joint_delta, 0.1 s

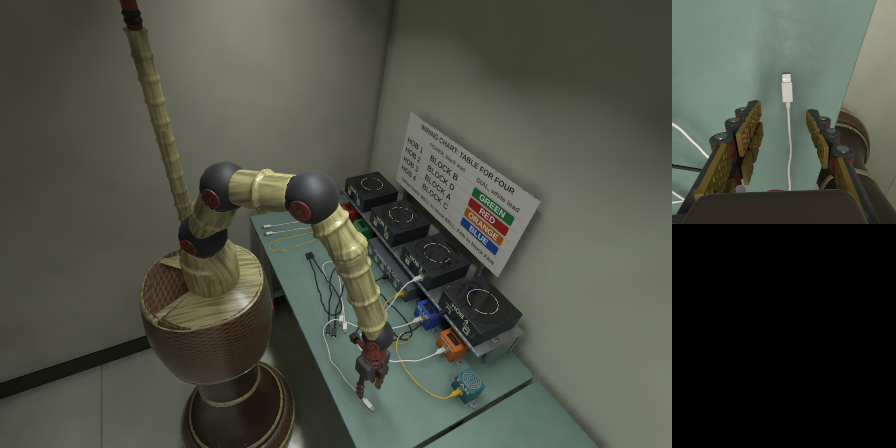R joints 42 28 38 90 -2 20 27, 434 -366 92, 3 -4 -100, -92 -38 -1, 50. Torso joints 377. Base. Camera 124 -779 1164, 27 71 -65, 95 -30 7

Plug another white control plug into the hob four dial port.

R506518504487485491524500 B500500500
